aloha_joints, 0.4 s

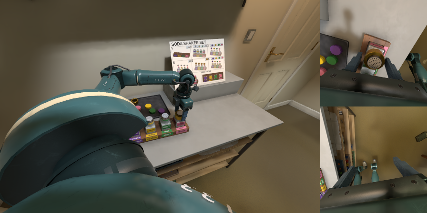R joints 113 39 -101 82 -73 97 -137, 516 -220 280, 0 0 -100, 0 -100 0, 110. L joints 72 70 -74 110 -96 91 -157, 413 341 110, -1 0 -100, -27 -96 0, 65. Torso joints 375. Base. Head 54 40. Camera 80 69 512, 45 62 -64, 81 -59 0
[1.249, 1.223, -1.292, 1.917, -1.671, 1.595, -2.738, 0.59, 1.979, 0.675, -1.757, 1.433, -1.267, 1.687, -2.395, 1.00, 0.375, 0.000, 0.000, 0.000, 0.937, 0.697]

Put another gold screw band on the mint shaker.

[1.280, 1.231, -1.258, 1.930, -1.645, 1.649, -2.491, 0.62, 1.980, 0.675, -1.757, 1.434, -1.267, 1.687, -2.395, 1.00, 0.375, 0.000, 0.000, 0.000, 0.934, 0.697]
